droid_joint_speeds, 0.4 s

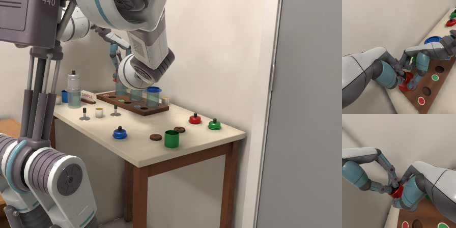R joints 66 -17 -74 34 -32 -20 163, 856 433 116, 32 87 -37, 94 -35 0, 30, tips 22 21 153, 23 88 155, 9 56 79. L joints 65 41 -37 56 79 -67 -47, 853 443 157, 0 0 -100, -74 68 0, 1, tips 22 -47 153, 34 -69 155, 8 -68 153. Torso joints 542. Base. Camera -803 -813 581, 82 48 -30, 51 -86 4

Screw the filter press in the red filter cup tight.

[0.00, 0.00, 0.00, 0.02, 0.01, -0.01, -0.01, 0.87, 0.000, 0.000, 0.000, 0.000, 0.000, 0.000, 0.000, 0.000, 0.000, 0.23, -0.17, -0.03, -0.49, 0.16, -0.38, -0.82, 1.00, 0.000, 0.000, 0.000, 0.000, 0.000, 0.000, 0.000, 0.000, 0.000, 0.000, 0.000, 0.000, 0.000]
